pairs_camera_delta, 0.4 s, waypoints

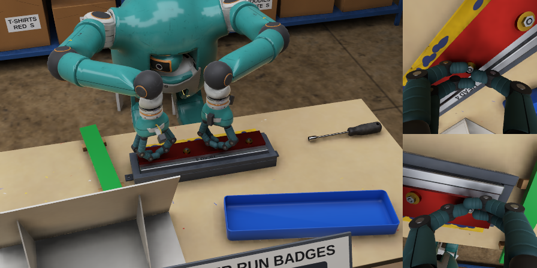R -125 61 1450, 2 77 63, -89 30 -34, 0, tips 0 -10 130, 12 -1 127, -12 11 132. L 44 35 1482, 1 78 63, 84 33 -43, 0, tips 0 10 129, 12 -11 131, -12 1 127. Base. Camera 1021, -1 -78 -63

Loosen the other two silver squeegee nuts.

R: position x=+2 y=-1 z=+3 rotation rx=-0.8 ry=-33.4 rz=-27.2 thumb thumb_x=+0 thumb_y=+13 thumb_z=-9 index index_x=+0 index_y=-3 index_z=-3 middle middle_x=+0 middle_y=-14 middle_z=-7 | L: position x=+5 y=+1 z=+0 rotation rx=-0.2 ry=-33.4 rz=-27.0 thumb thumb_x=+0 thumb_y=-11 thumb_z=-8 index index_x=+0 index_y=+14 index_z=-7 middle middle_x=+0 middle_y=+3 middle_z=-2 | base forward=+0 left=+0 turn_left=+0.0
